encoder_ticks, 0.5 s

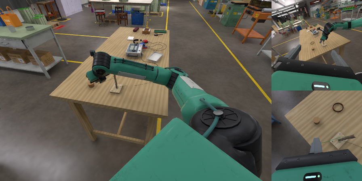R joints 59 45 -54 112 45 -88 -129, 661 -236 152, 59 1 -81, 2 -100 1, 0. L joints 47 36 -17 125 -94 67 -31, 535 106 372, 37 -90 -25, -87 -24 -42, 110. Torso joints 604. Camera 117 -55 579, 54 -48 -69, -66 -75 0
2720,2562,1438,3323,2556,1050,582,0,2582,2458,1856,3467,981,2811,1695,110,604

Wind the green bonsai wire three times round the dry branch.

2646,2737,1491,3489,2609,1019,692,0,2582,2457,1856,3465,981,2811,1695,110,604
